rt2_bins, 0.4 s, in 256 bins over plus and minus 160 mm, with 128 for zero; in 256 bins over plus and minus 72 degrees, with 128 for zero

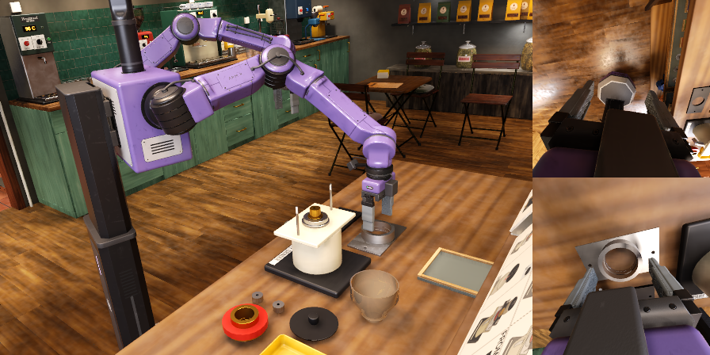R 484 -530 62, 0 0 -100, -95 -30 0, 94. L 586 35 253, 0 0 -100, 0 -100 0, 94. Base. Camera -286 -1295 633, 46 80 -38, 85 -52 -8

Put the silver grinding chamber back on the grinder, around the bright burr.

0 128 128 127 128 128 128 1 128 128 128 128 128 128 0 128 128 128
